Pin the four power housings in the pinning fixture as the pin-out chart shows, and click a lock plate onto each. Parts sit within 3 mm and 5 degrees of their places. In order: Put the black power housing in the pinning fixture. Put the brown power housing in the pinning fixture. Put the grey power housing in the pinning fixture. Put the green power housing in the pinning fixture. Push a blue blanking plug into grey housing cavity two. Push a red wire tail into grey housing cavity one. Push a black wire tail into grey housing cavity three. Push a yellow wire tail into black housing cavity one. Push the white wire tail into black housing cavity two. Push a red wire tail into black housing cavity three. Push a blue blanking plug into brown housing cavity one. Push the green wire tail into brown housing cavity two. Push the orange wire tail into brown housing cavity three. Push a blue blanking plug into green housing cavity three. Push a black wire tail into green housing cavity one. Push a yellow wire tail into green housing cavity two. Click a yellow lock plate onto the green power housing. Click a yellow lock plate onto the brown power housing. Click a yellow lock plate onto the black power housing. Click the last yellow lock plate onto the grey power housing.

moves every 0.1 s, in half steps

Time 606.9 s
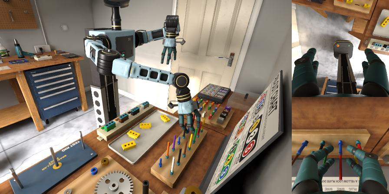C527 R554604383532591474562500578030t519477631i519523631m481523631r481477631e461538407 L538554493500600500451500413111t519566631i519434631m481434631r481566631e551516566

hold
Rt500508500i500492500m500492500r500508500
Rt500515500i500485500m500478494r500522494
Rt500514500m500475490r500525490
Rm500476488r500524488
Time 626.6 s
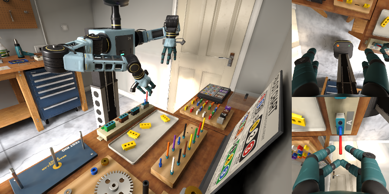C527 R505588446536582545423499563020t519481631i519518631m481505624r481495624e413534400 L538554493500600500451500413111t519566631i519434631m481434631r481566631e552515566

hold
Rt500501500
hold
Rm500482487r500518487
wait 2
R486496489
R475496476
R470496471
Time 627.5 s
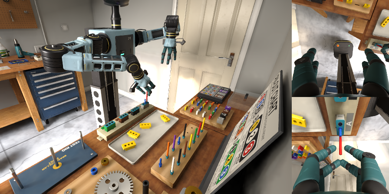C527 R504588445536582545423500563018t519483631i519517631m481505624r481495624e411533400 L538554493500600500451500413111t519566631i519434631m481434631r481566631e552515566

R475500476
R485504484
R493510492
R498516500
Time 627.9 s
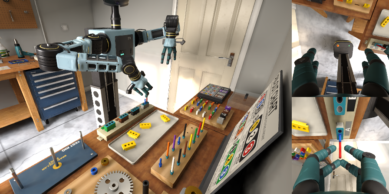C527 R501589441536582545423500563018t519483631i519517631m481505624r481495624e407533401 L538554493500600500451500413111t519566631i519434631m481434631r481566631e552515566

R498520502
R497522503
R498524502
R498524502
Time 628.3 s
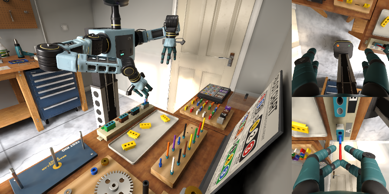C527 R501590441537581545423500563018t519483631i519517631m481505623r481495623e407533401 L538554493500600500451500413111t519566631i519434631m481434631r481566631e552515566

hold
hold
hold
Rm500481487
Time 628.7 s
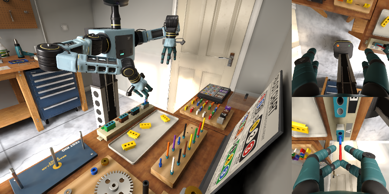C527 R501591441537581545423500563018t519483631i519517631m481505622r481495622e407533401 L538554493500600500452500413111t519566631i519434631m481434631r481566631e552515566

Rm500480485
R498512500t500499500i500502500m500503504r500494506
R504488493497506503500m500515509r500483510
R515464479499514504500m500517510r500480511
R538450449500536502500m500517509r500481508
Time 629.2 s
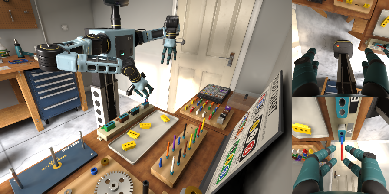C527 R503589439538582544425499566021t519482631i519519631m481517630r481480631e407533401 L538555493500600501451500413111t519566631i519434631m481434631r481566631e552515566

R559448419500556502500m500507503r500494502
R577460394498572500500m500501500r500502499
R586474380498582500500m500498499r500505498
R592482371498586500500
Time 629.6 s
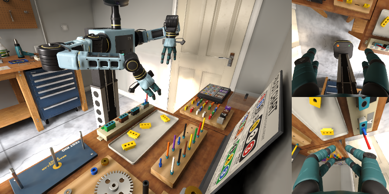C527 R514583423550582527454499589021t519482631i519519631m481520631r481479631e410532400 L538554493500600500451500413111t519566631i519434631m481434631r481566631e552515566

R593484367498588500500m500498500r500503499e558496486 Le498500498
R593484369498588498500r500502500
R591484369498590498500
R591482369497590497500
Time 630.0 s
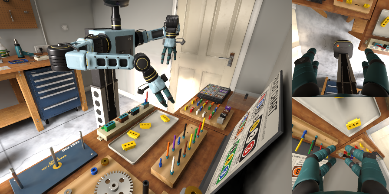C527 R529581401557582501500499600021t519482631i519519631m481519631r481481631e419532398 L538554493500600500451500413111t519566631i519434631m481434631r481566631e551515567

R591484369496590499500
R588490372496588499500
R581498383496582499500e610496510
R561520411497562497500
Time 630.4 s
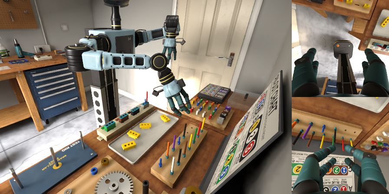C527 R543580381551583476543499590021t519482631i519519631m481519631r481481631e436532398 L538554493500600500451500413111t519566631i519434631m481434631r481566631e551515567

R539538443497542497500
R517538471
R505524489498510500500
hold
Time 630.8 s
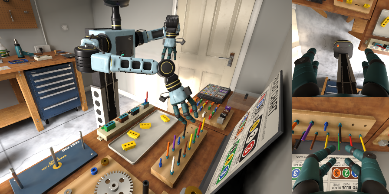C527 R546585375548582469555500584021t519482631i519519631m481519631r481481631e443533400 L538554493500600500451500413111t519566631i519434631m481434631r481566631e551515567

hold
hold
hold
R499516504
R499532506
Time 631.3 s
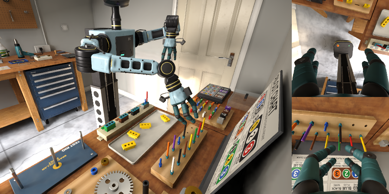C527 R546586375548582468555500583021t519482631i519519631m481519631r481481631e443533400 L538554493500600500451500413111t519566631i519434631m481434631r481566631e551515567

R499546506
R499546504
R500534502
hold
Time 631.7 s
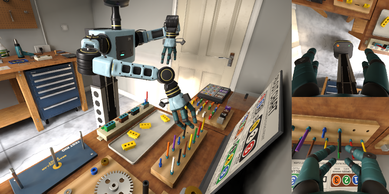C527 R546593375548582469555500583021t519482631i519519631m481519631r481481631e444536400 L538554493500600500451500413111t519566631i519434631m481434631r481566631e551515567

hold
hold
hold
Rt500508500i500492500m500492500r500508500
Rt500510500i500489500m500475489r500525489
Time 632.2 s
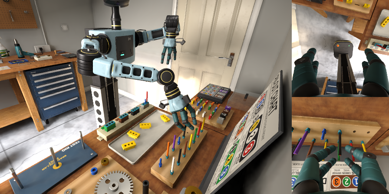C527 R546594375548582469555500583018t519483631i519518631m481517631r481483631e444536400 L538554493500600500451500413111t519566631i519434631m481434631r481566631e551515567

Rm500475489r500525489
Rm500480489r500520489
Rt499503500i500496500m500484489r500516489
Rt499504500i500494499
